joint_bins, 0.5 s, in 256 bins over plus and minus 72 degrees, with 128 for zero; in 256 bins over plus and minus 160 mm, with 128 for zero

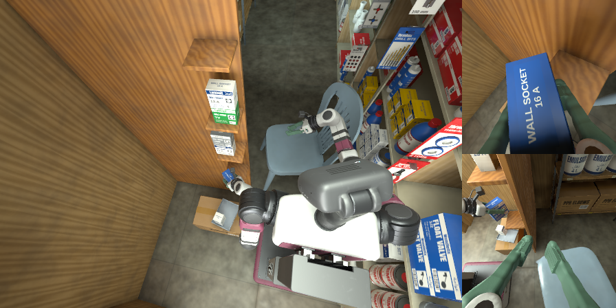R joints 57 -2 42 -127 82 -57, 539 103 941, -1 76 -65, 95 -19 -23, 22. L joints -22 3 100 -33 -49 -122, 310 402 714, 48 51 -72, 73 -68 0, 49. Torso joints 741. Camera -106 174 1888, 43 19 -88, 21 -97 -11

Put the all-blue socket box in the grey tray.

128 128 128 128 128 128 57 117 134 139 125 108 155 121 128
